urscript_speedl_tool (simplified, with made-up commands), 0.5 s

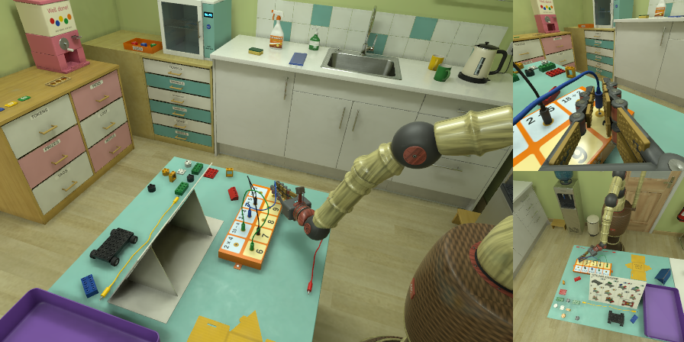R 126 800 956, -41 19 89, 91 -1 42, 12. Base. Camera 887, 4 60 80, 100 -6 0

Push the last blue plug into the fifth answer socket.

speedl(in_tool([-0.016, 0.001, 0.002, 0.00, 0.00, 0.00]), a=5)
rq_move(255)
set_base([0.000, 0.000, 0.000])
